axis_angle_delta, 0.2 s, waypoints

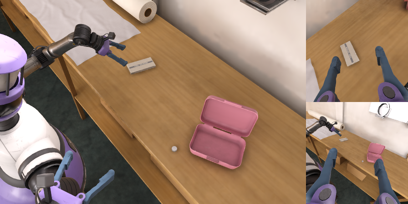R 153 -325 391, 85 44 -29, 45 -89 -4, 100. L 578 163 152, 66 -40 -64, -52 -85 0, 94. Camera 116 -606 970, 39 46 -80, 77 -64 0

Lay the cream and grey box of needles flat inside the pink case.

left position: 4.2 0.6 -3.1; rotation: 0.27 0.60 0.75 8.6
